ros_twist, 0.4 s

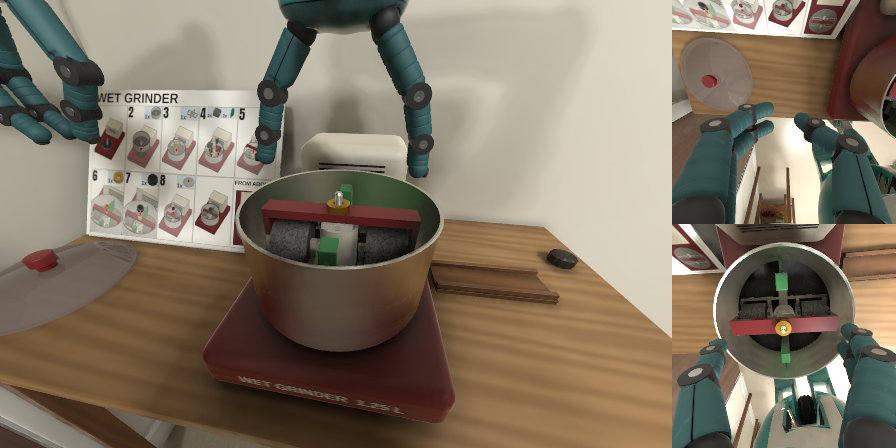R 408 -17 222, 0 1 -100, -20 -98 -1, 126, tips 0 -74 146, 12 70 147, -12 69 148. L 438 243 244, 1 0 -100, -21 -98 0, 22, tips 0 20 146, 12 -19 147, -12 -19 146. Base. Head -2 32. Camera 197 -4 276, 85 -4 -53, -4 -100 0

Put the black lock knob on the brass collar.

right_twist: {linear: {x: 0.010, y: -0.055, z: -0.003}, angular: {x: 0.00, y: 0.00, z: 0.07}}
right_gripper: {position: 0.108}
right_thumb: {thumb_x: 0.000, thumb_y: 0.033, thumb_z: 0.000}
right_index: {index_x: 0.000, index_y: -0.031, index_z: 0.001}
right_middle: {middle_x: 0.000, middle_y: -0.032, middle_z: 0.001}
left_twist: {linear: {x: 0.000, y: 0.000, z: 0.000}, angular: {x: 0.00, y: 0.00, z: 0.00}}
left_gripper: {position: 0.022}
left_thumb: {thumb_x: 0.000, thumb_y: 0.000, thumb_z: 0.000}
left_index: {index_x: 0.000, index_y: 0.000, index_z: 0.000}
left_middle: {middle_x: 0.000, middle_y: 0.000, middle_z: 0.000}
cmd_vel: {linear: {x: 0.000, y: 0.000}, angular: {z: 0.000}}
head: {pan: 0.00, tilt: 0.00}
